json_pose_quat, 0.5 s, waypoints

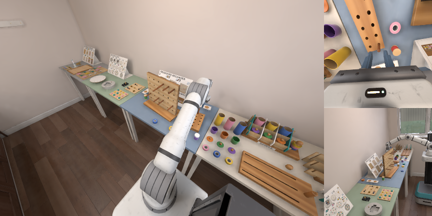R 173 -712 145, -2 -1 -100, 100 -6 -2, 32. Base. Head -51 42. Camera -24 84 790, 47 -57 -67, -78 -63 0
{"arm": {"position": [0.173, -0.712, 0.145], "rotation": [0.004, -0.726, -0.687, 0.010], "gripper": 0.032}, "base": [0.000, 0.000, 0.000], "head": [-0.888, 0.739]}

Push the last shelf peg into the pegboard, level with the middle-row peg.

{"arm": {"position": [0.174, -0.715, 0.077], "rotation": [0.002, -0.725, -0.689, -0.004], "gripper": 0.033}}
